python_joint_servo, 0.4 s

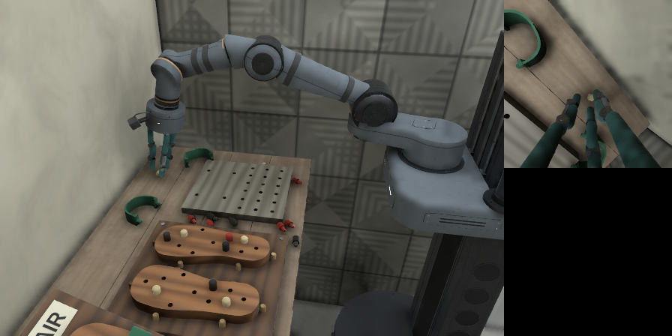R joints 16 -20 61 46 -20 72 73, 771 -3 23, 20 2 -98, 98 1 20, 31. Torso joints 693. Camera 340 926 648, 15 -83 -54, -98 -17 0
arm.servo_j([0.283, -0.351, 1.058, 0.808, -0.342, 1.258, 1.280])
arm.gripper.move(0.031)
torso.move(0.693)

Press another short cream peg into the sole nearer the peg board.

arm.servo_j([0.214, -0.276, 1.143, 0.700, -0.371, 1.327, 1.287])
